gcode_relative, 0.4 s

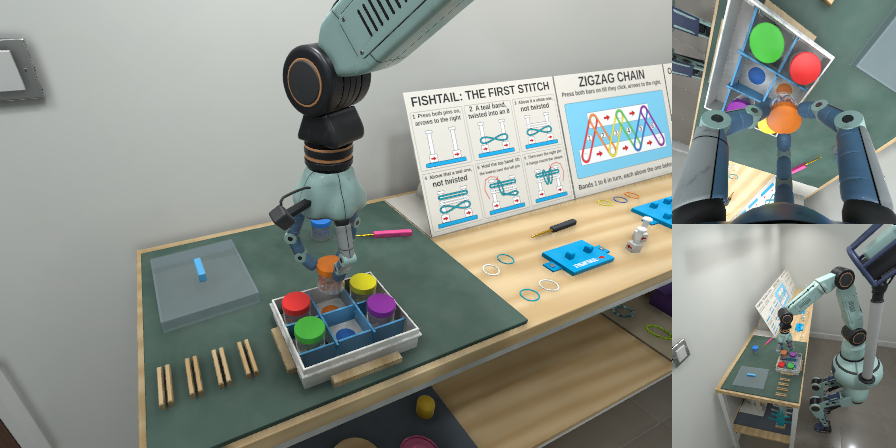R 379 158 109, 0 -1 -100, 100 0 0, 37, tips 0 -26 146, 23 13 146, -23 14 146. Base. Camera -40 334 440, 79 -35 -51, -41 -91 0

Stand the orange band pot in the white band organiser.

G91 G1 X-0.1 Y0.3 Z-7.0 A0.0 B0.0 C0.0 S22.0
